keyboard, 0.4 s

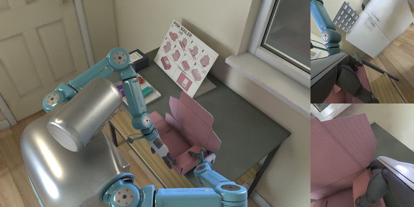R 198 1105 711, -44 41 79, 87 42 27, 70, tips -1 8 123, 21 92 125, 4 93 126. L 28 1113 668, 13 99 8, -72 4 69, 96, tips 15 10 124, 21 -103 125, -3 -103 125. Base. Camera 1173, 0 74 67, 100 0 0

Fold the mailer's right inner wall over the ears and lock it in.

R> d1 r4 w1 e1 j2 z5 thumb 12 -4 1 middle 0 -1 0 L> middle 2 -1 0
